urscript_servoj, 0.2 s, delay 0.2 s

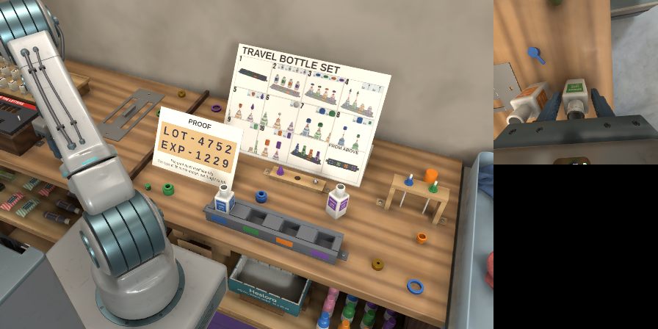R joints -61 47 -5 91 6 42 147, 365 480 48, 0 1 -100, -100 7 0, 54. Torso joints 527. Base. Camera -251 -364 832, 66 31 -68, 42 -91 0
servoj([-1.0654, 0.8281, -0.0889, 1.5854, 0.0991, 0.7257, 2.5732])
rq_move(129)
set_torso([0.527])
set_base([0.000, 0.000, 0.0000])

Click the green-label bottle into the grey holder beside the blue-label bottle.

servoj([-1.0657, 0.8292, -0.0890, 1.5841, 0.0990, 0.7262, 2.5735])
rq_move(180)
